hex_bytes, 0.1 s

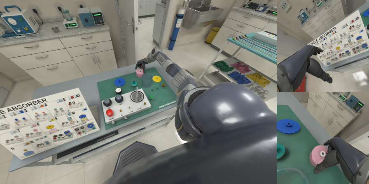R 18 577 660, -11 99 -13, -74 0 67, 66, tips 15 -8 124, 15 102 125, 6 44 74, -10 40 66, -21 39 60. L -464 319 -12, 0 100 0, 50 0 -86, 96, tips 15 12 123, 21 -106 124, 4 -106 125, -13 -107 122, -28 -104 102. Base. Head -30 54. Camera 629, 0 81 59, 100 0 0

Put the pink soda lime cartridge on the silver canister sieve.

7FA7FC81480080080061C8008008008007EF803800800800800800800800800800800800800800800800000800800800800800800800800800800800800800800800800800800800800
